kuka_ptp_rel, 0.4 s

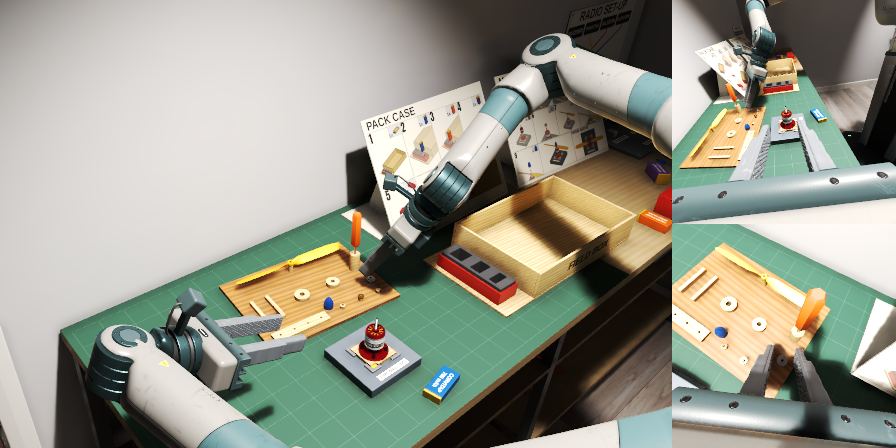R joints 87 55 -119 119 -143 61 95, 609 -333 51, 50 -9 -86, -17 -99 0, 34. L joints 57 16 -38 52 -71 105 -87, 646 48 184, -47 -80 -37, -86 51 0, 45. Torso joints 749. Base. Camera 392 681 835, 23 -80 -56, -95 -31 5

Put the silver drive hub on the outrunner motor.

R: PTP_REL {A1 -2.20, A2 -0.59, A3 0.30, A4 -1.55, A5 -1.73, A6 -0.88, A7 0.61}
